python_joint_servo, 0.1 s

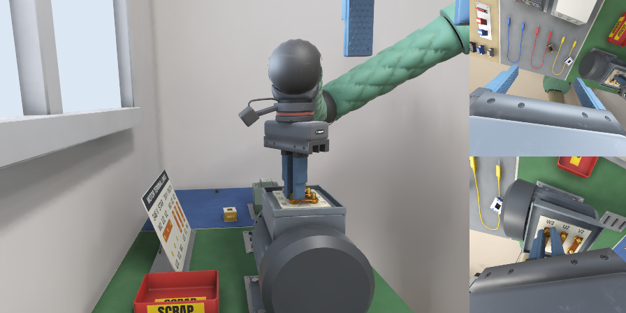R joints 56 27 -68 106 61 -102 43, 700 -9 230, 0 -1 -100, 46 -89 1, 12. L joints 81 60 -76 110 88 -97 49, 734 350 432, 0 0 -100, 0 -100 0, 110. Torso joints 871. Base. Camera 861 558 389, -10 -98 -16, -99 11 -3
right.servo_j([0.977, 0.477, -1.181, 1.858, 1.073, -1.789, 0.748])
right.gripper.move(0.012)
left.servo_j([1.412, 1.054, -1.318, 1.918, 1.529, -1.700, 0.851])
left.gripper.move(0.110)
torso.move(0.871)
base.move(0.000, 0.000, 0.000)

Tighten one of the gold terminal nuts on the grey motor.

right.servo_j([0.925, 0.457, -1.115, 1.859, 1.030, -1.831, 1.215])
right.gripper.move(0.000)
